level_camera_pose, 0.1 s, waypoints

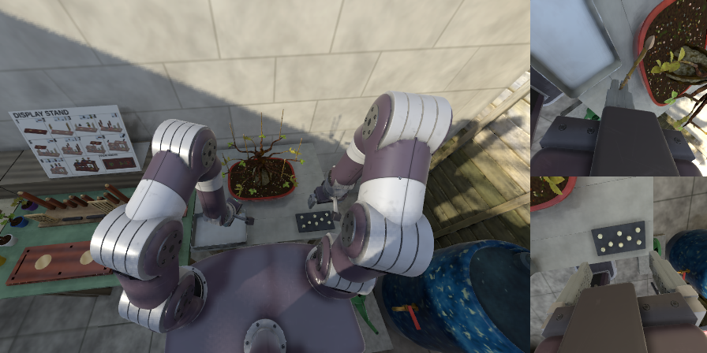R 225 677 328, 3 99 13, 99 -5 14, 94. L -116 735 318, 12 90 42, 50 -42 76, 2. Base. Camera 886, 0 83 55, 100 0 0
R556669332503599513599495514094 L471684329512590542550458576002 B500500500

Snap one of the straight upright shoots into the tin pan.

R556669332503599512599495514094 L467694318506597521551478583000
